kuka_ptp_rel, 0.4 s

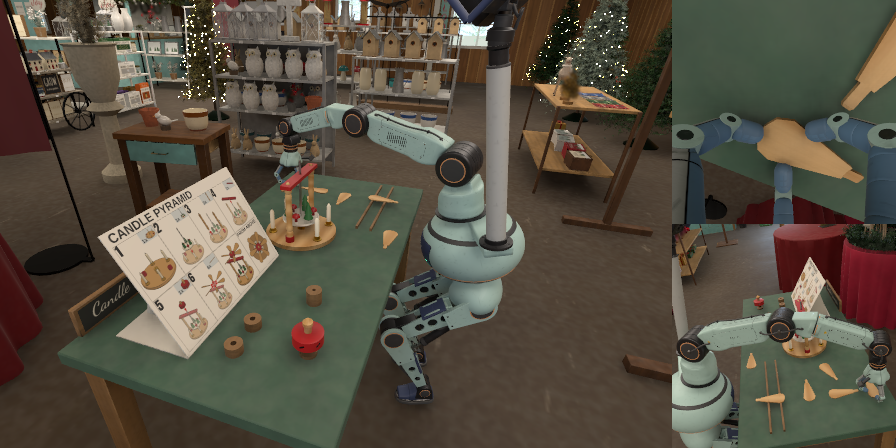R joints 32 61 38 7 71 -109, 567 -367 1, 0 0 -100, 25 97 0, 44, tips 0 -29 133, 27 14 134, -27 15 134. Torso joints 139. Base. Camera 286 1156 624, 5 -88 -47, -100 -7 2

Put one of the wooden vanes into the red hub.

PTP_REL {A1 -1.35, A2 -11.18, A3 15.69, A4 1.17, A5 -9.22, A6 -1.67}
GRIP(28.8)
SET_thumb({thumb_x 0.0, thumb_y 2.1, thumb_z -0.9})
SET_index({index_x -2.1, index_y -1.1, index_z -2.0})
SET_middle({middle_x 1.9, middle_y -1.2, middle_z -2.0})
